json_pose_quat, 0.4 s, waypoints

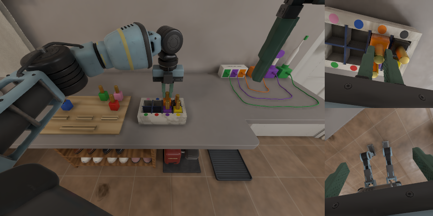R 423 -100 328, 0 0 -100, 0 -100 0, 110. L 625 165 101, 1 -1 -100, 35 -94 1, 17. Base. Camera 220 30 405, 69 27 -67, 36 -93 0
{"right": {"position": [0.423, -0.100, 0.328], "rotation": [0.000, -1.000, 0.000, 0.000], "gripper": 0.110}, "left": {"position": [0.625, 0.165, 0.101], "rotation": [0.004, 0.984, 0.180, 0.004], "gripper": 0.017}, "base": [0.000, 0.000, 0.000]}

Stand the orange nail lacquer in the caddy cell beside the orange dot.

{"right": {"position": [0.423, -0.099, 0.329]}, "left": {"position": [0.625, 0.165, 0.089], "rotation": [0.008, 0.984, 0.179, 0.004], "gripper": 0.000}}
